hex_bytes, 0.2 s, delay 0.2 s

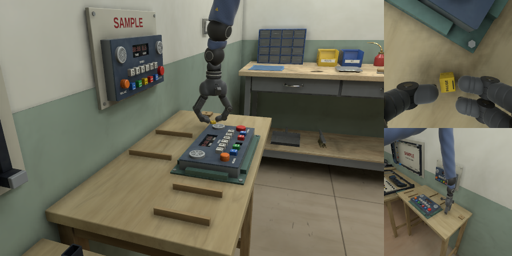R 77 380 1127, -2 100 -2, -99 -3 -13, 22, tips 0 -24 159, 15 22 160, -15 21 160. Base. Camera 404, -1 34 94, 100 2 0

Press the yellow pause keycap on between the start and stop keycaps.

800800800800800800EEF8008218028007D98018007E7801800800800
